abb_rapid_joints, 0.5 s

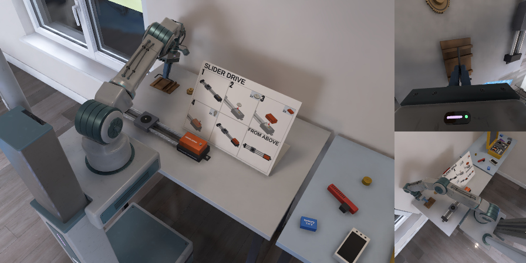R joints -8 73 27 50 -17 85 116, 618 217 48, -44 -1 -90, -90 -3 44, 4. Torso joints 600. Base. Camera -325 -625 960, 57 39 -72, 57 -82 0
MoveAbsJ [-7.8,72.5,27.1,50.4,-16.8,85.4,115.9], vmax, fine, tool0;
g_MoveTo 4.2;
Set_torso [600.2];
Set_base [0.0,0.0,0.0];

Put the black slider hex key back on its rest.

MoveAbsJ [-9.5,75.2,26.2,45.5,-17.4,89.5,115.2], vmax, fine, tool0;
g_MoveTo 0.0;
